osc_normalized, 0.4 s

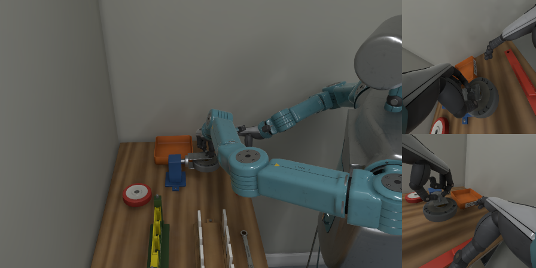R 470 -220 960, 32 50 -80, 87 -48 5, 96, tips 15 -36 107, 21 130 107, 4 130 108. L 551 -147 993, 0 0 -100, -73 69 0, 4, tips 18 -33 106, 18 -60 108, 6 -45 63. Base. Camera 246 848 1745, 26 -80 -54, -95 -31 0

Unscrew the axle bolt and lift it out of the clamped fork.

[0.000, 0.000, 0.000, 0.000, 0.000, 0.000, -1.00, 0.000, 0.000, 0.000, 0.000, 0.000, 0.000, 0.000, 0.000, 0.000, -0.023, -0.027, 0.018, 0.000, 0.000, 0.000, 0.92, 0.000, 0.000, 0.000, 0.000, 0.000, 0.000, 0.000, 0.000, 0.000, 0.000, 0.000, 0.000]
